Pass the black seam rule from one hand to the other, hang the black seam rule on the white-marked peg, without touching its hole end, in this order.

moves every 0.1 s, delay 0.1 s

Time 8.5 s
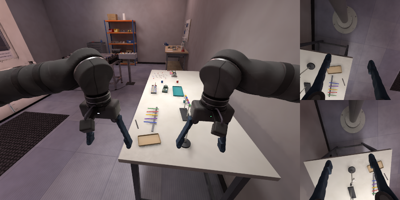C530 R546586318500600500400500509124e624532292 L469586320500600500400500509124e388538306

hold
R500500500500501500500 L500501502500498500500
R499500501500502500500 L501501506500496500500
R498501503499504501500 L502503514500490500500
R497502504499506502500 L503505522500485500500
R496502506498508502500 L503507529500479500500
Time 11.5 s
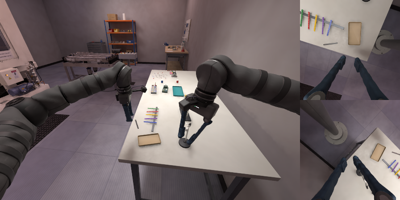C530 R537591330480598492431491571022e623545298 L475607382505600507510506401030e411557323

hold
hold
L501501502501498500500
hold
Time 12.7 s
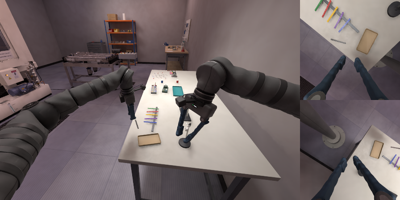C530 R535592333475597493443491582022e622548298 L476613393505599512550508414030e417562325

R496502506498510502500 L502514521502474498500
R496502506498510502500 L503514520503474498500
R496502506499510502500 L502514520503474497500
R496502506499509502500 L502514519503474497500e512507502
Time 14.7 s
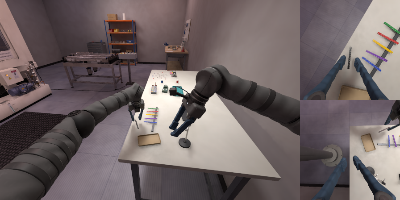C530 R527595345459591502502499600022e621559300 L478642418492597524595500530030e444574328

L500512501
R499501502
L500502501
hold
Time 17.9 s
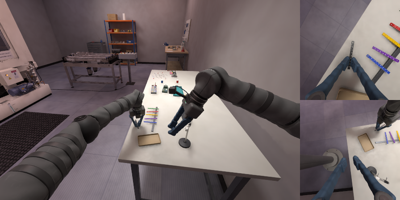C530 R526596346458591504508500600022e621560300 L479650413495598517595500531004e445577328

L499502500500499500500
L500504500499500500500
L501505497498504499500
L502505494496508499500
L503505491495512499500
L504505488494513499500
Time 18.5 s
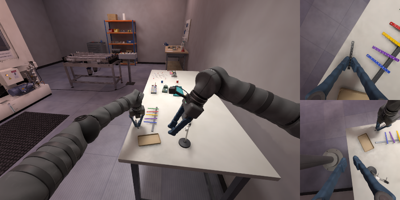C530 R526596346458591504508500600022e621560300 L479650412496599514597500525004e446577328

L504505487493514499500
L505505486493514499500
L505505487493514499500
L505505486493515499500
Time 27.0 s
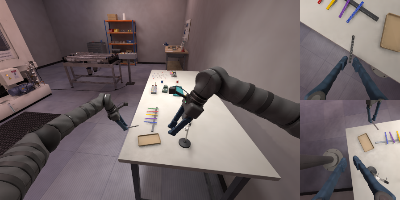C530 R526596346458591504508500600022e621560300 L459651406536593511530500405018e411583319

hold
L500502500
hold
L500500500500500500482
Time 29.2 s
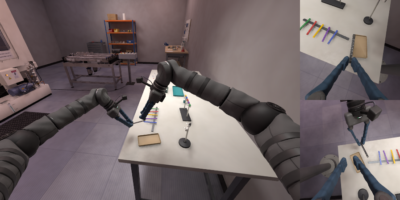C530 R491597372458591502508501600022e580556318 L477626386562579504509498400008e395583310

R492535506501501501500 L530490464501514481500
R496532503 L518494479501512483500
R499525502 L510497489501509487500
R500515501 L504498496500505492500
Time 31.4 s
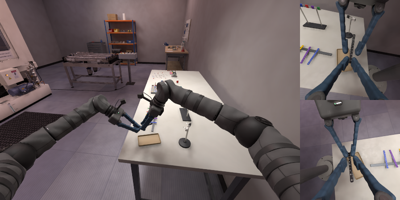C530 R492617374456590503508501600022e583568317 L487623374578562493491499400008e394591307

hold
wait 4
L500500500500500500518
hold
hold
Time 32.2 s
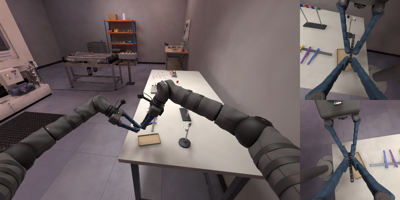C530 R492617374456590503508501600008e583568317 L487623374578562493492499400008e394591307

hold
hold
hold
R500500500499501499500e497502501 L498499500
R500500501499502497500 L496497500
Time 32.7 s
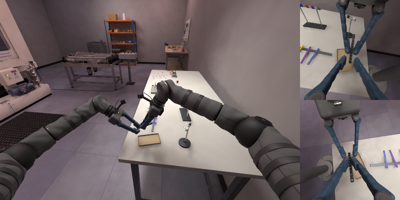C530 R492617374456590503509501600008e583568317 L487623374578562493492499400026e394591307

R502501501497504493500 L491494500
R507502501496507488500 L484490500
R516503500494509485500 L477486499
R525504497493510482500 L471484498
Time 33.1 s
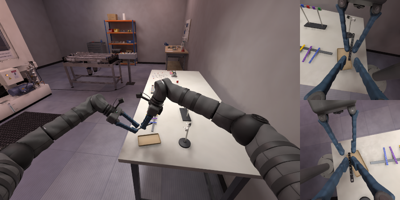C530 R495618374467594501516504599008e579564318 L482619374578562493492500400026e392589306

R535506496493511481500 L467484495
R542507494493511480500 L464484493
R546508493492512480500 L460485491
R548509494492512480500 L457485489
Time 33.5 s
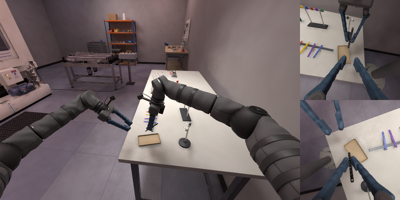C530 R508620373488599497529507595008e577558318 L470614372578562493492500400026e385586302

R548510495492512480500 L454486487
R547509496492511479500 L451487484
R545510497492511479500 L454489484
R542509499492511479500 L461491486
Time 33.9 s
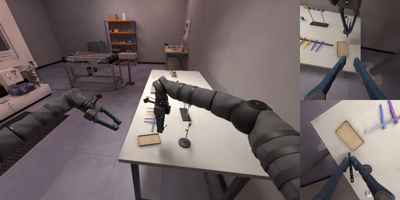C530 R521623372506599490541507591008e575553318 L457611368578562494492500400026e377582294

R539509500492512480500 L473494490
R536507502492512480500
R533506503493511481500
R532506505494510482500
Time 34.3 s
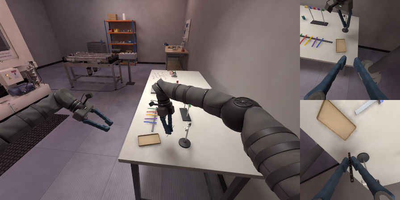C530 R533626372525595479554504584008e565552319 L450609365578562493492500400026e374580291

R528505507495507485500 L499500500
R524504507
R518502506499502495500
R513501504
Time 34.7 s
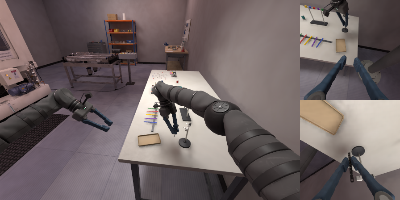C530 R541627374535590473560501580008e556555318 L450609365578562493491499400026e374580291

R508501503
hold
hold
hold
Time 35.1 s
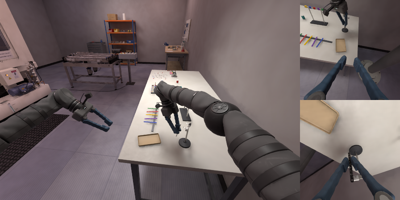C530 R543627375535590474560500580008e556556318 L450609365578562493492499400026e374580291

hold
R502502502
R505505503
R507507504
R507508504
R506507503
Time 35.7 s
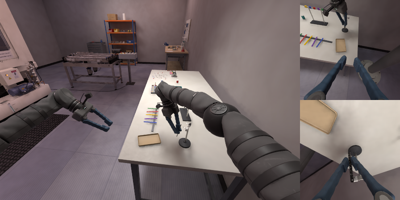C530 R545629376535590473560500580008e556557318 L450609365578562493492499400026e374580291

R505505501
R504503500
R504501499
R503500498
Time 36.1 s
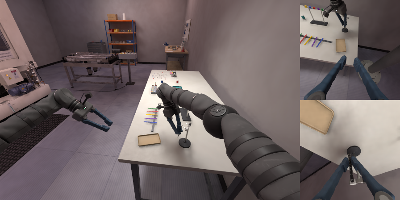C530 R546630376535590474560500580008e557558318 L450609365578562493492500400026e374580291

R503500497
R503500497
R503501497
R504501497
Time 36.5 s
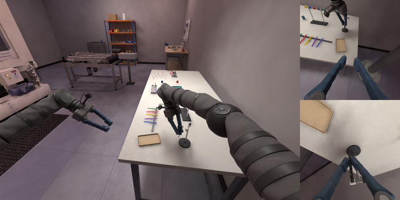C530 R547630376535590474560500580008e560557319 L450609365578562493492499400026e374580291

R505501497
R505501497
R504501497
R504501497
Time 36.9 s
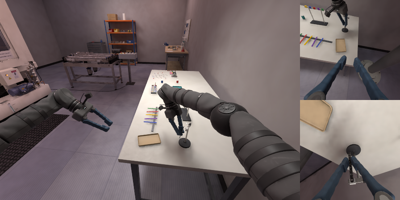C530 R548631375535590474560500580008e563556319 L450609365578562493492499400026e374580291

R504501497
hold
hold
hold
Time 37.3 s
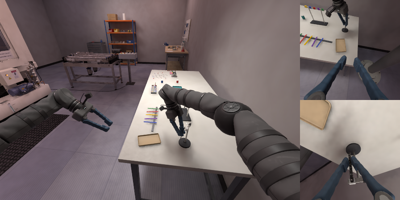C530 R549631374535590474560500580008e565556319 L450609365578562493492499400026e374580291

hold
R500500500500500500511
hold
hold
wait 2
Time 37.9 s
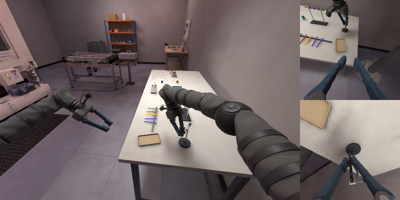C530 R549631374535590474560500580018e565556319 L450609365578562493492499400026e374580291

hold
R497499502
R492498504
R483493504
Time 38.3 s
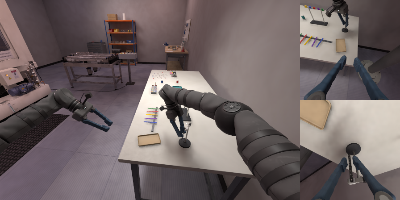C530 R549631374535590474560500580019e563556319 L450609365578562493492499400026e374580291

R471487502
R462479497
R457472491
R457468486
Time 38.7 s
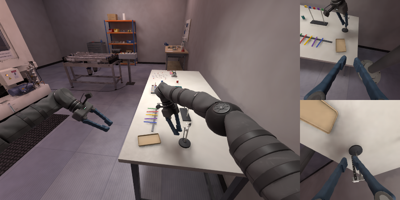C530 R538625374535590474560500580019e554554318 L450609365578562493491499400026e374580291

R460466483
R466470483
R474476486
R484484490
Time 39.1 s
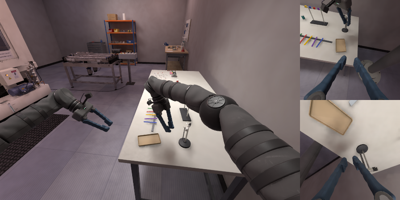C530 R528616369536590474560500580019e550547317 L450609365578562493491499400026e374580291

hold
R496496497
hold
hold
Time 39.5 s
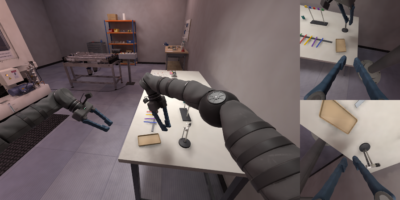C530 R525613367535590474560500580019e550546317 L450609365578562493491499400026e374580291

hold
hold
hold
hold
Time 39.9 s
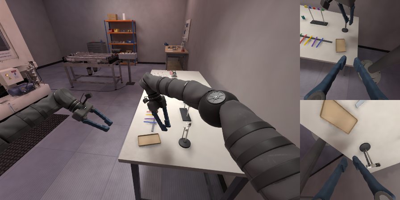C530 R525613367535590474560500580019e549546316 L450609365578562493492499400026e374580291

hold
hold
hold
hold
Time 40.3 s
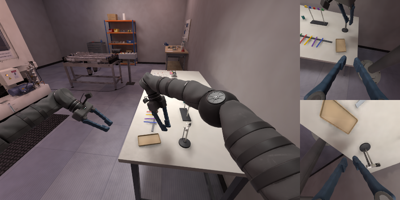C530 R525613367535590474560500580019e549546316 L450609365578562493492499400026e374580291

hold
hold
hold
hold
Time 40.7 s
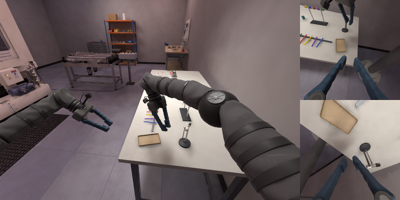C530 R525613367535590474560500580019e549546316 L450609365578562493492499400026e374580291

hold
hold
hold
hold
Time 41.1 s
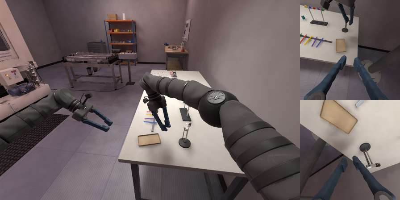C530 R525613367535590474560500580019e549546316 L450609365578562493492499400026e374580291

done
